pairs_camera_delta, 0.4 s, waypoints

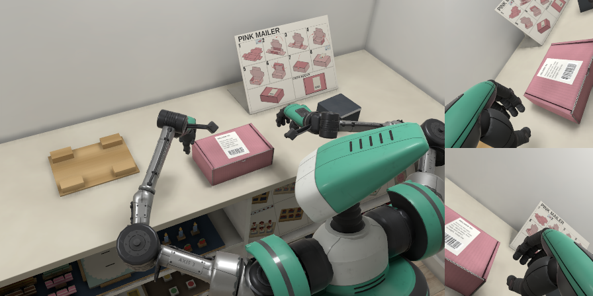R 195 -60 1471, -21 44 87, -41 -85 33, 26, tips 15 26 125, 21 68 125, 4 68 126, -13 68 122, -27 70 109. L -101 -8 1402, -1 69 73, -13 72 -68, 26, tips 15 -27 124, 21 -67 125, 4 -68 125, -13 -68 122, -27 -70 109. Base. Camera 1890, 2 -75 -66

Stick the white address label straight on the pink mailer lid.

R: position x=+1 y=+0 z=+1 rotation rx=+0.1 ry=+0.0 rz=+0.1 thumb thumb_x=+0 thumb_y=+0 thumb_z=+0 middle middle_x=+0 middle_y=+1 middle_z=+0 ring ring_x=+0 ring_y=+0 ring_z=+0 little little_x=+0 little_y=-1 little_z=+0 | L: position x=+1 y=-1 z=+1 rotation rx=-0.2 ry=-0.1 rz=+0.3 grip=-1 thumb thumb_x=+0 thumb_y=+0 thumb_z=+0 index index_x=+0 index_y=+0 index_z=+0 middle middle_x=+0 middle_y=+0 middle_z=+0 little little_x=+0 little_y=+0 little_z=+0 | base forward=+0 left=+0 turn_left=+0.0
